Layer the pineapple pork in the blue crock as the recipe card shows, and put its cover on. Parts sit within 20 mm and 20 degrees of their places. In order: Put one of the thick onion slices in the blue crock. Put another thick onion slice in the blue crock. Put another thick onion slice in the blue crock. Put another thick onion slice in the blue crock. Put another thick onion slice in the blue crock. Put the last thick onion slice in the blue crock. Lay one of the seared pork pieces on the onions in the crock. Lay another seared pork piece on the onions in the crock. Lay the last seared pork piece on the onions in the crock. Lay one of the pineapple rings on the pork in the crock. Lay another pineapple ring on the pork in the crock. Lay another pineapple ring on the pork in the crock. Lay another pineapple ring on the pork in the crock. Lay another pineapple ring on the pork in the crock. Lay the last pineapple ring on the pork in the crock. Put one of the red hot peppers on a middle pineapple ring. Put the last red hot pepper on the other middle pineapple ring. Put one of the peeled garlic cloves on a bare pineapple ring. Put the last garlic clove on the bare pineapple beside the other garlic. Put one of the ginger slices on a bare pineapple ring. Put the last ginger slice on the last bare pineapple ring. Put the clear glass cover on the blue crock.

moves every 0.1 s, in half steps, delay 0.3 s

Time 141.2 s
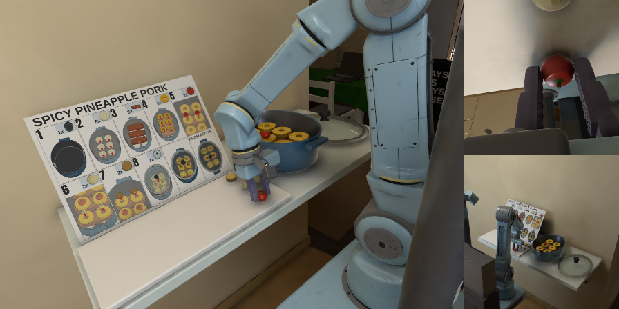C527 R500605388511598486579500561026e553505365

R506432522
R511420541
R520424564
R526438581
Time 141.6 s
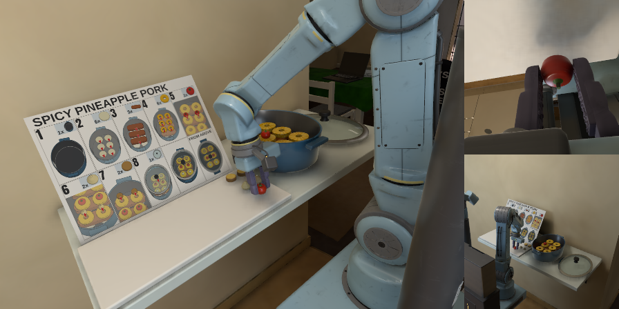C527 R501598388511598486579500561026e555505362

R530454594
R531466601
R531478601
R532488604
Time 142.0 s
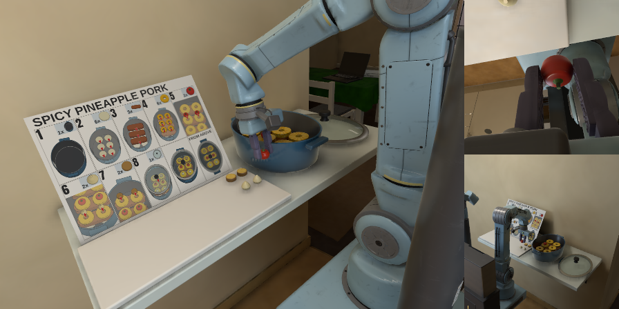C527 R506583403510599486579500561026e559505360

R534494603
R532498604
R533500606
R531502602
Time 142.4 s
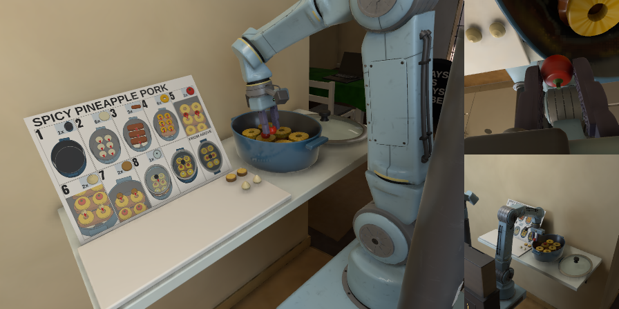C527 R514579425511598486579500561026e556506368

R528502586
R520502566
R511500537
R503500512
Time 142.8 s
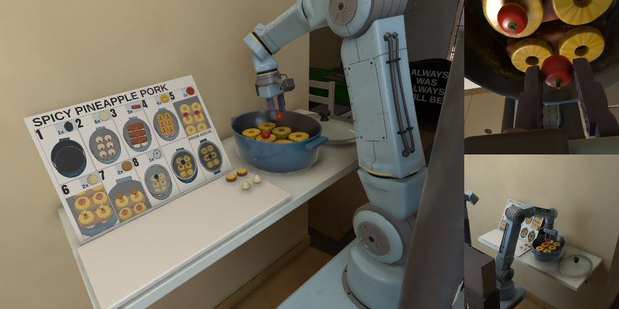C527 R521578448511598486579500561026e551508382

hold
hold
R498520501
R498542501
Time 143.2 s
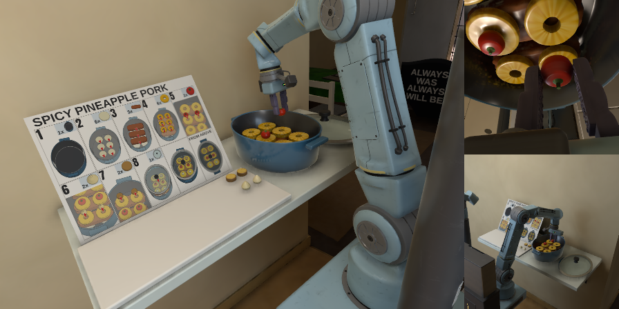C527 R524579454511598486579500561026e549510388

R498552501
R500548500
R500536500
R500524500
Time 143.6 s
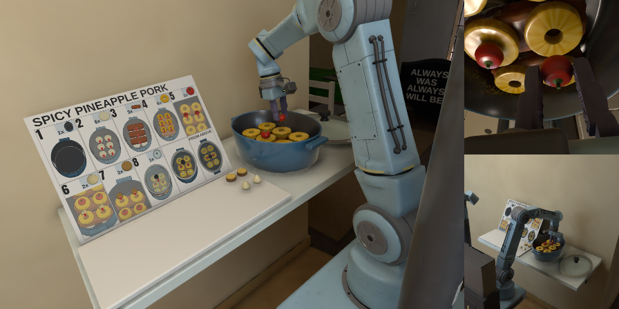C527 R524585454511598486579500561026e549511389

R500510500
hold
R500502500
hold
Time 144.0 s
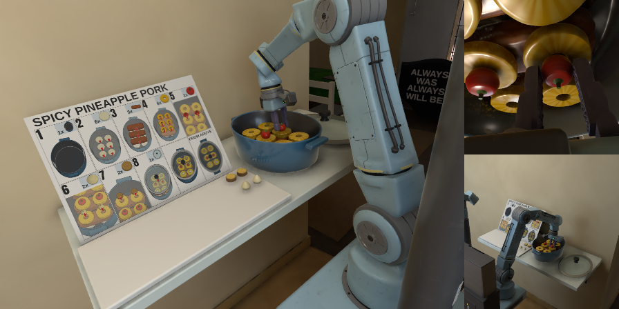C527 R524591455511598486579500561026e547512391

R500502500498500501512
hold
hold
hold
hold
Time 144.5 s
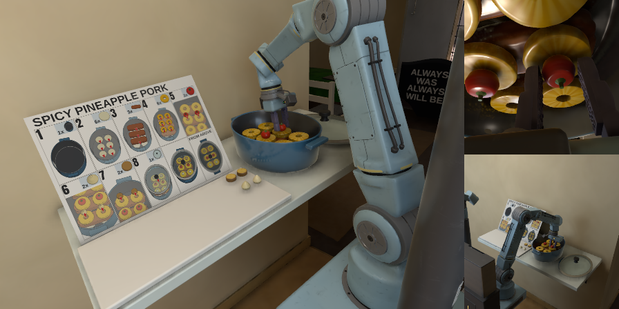C527 R524592455511598486579500561034e547512392

R497498499
R496492495
R496468495502502499500
R493446490503506501500
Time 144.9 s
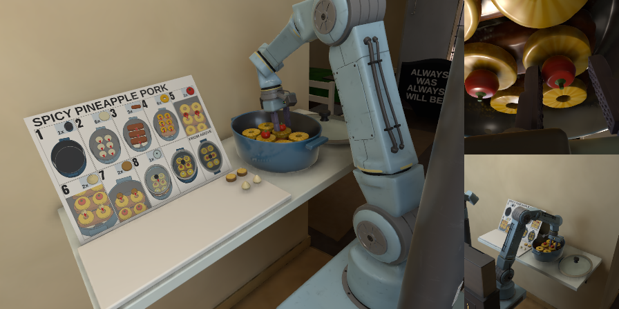C527 R524592455511598486579500561038e547512392

R480452463501518502500
R464470435502530499500
R460484426502536499500
R463492431503536501500
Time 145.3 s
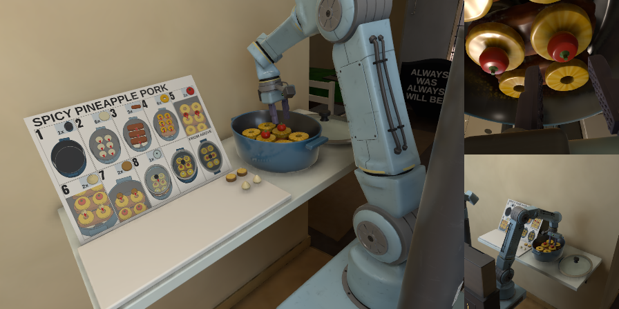C527 R522584452510599487581500558038e548511389

R464496435503536501500
R465496437504538500500
R468498438503538501500
R467500440503536501500
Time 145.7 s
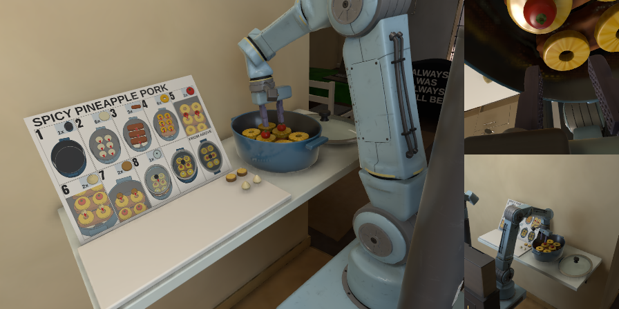C527 R513581437506599487594499534038e551508379

R467502440503536501500
R465506437503538501500
R463510433504538500500
R463514431504538500500
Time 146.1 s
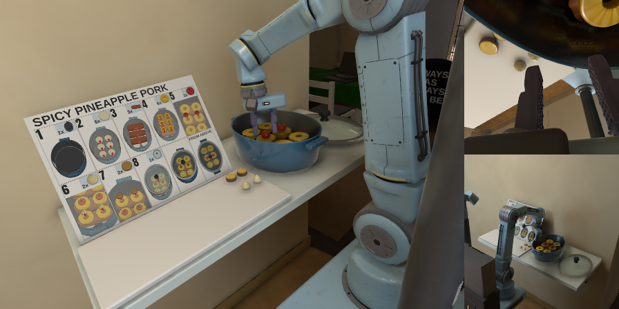C527 R505580424502599488600499507038e554506371

R466514434503532501500
R471514445501524502500
R483508468500514500500
hold
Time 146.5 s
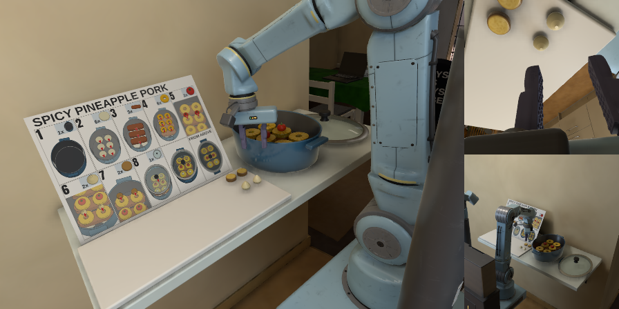C527 R497583409498600491598500478038e556505365

hold
R500500500
R501506502
R511532513
R519558526
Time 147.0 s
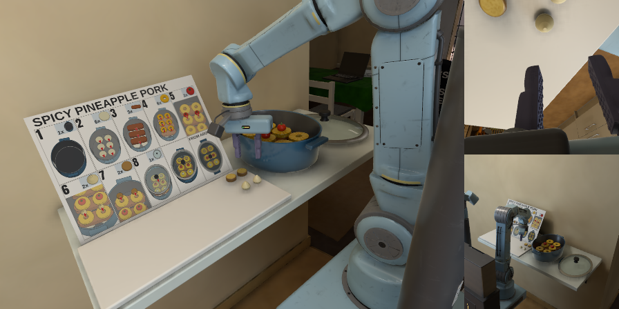C527 R493584404498600492595500470038e557505363

R522576527
R518578520
R511562513
R504542505
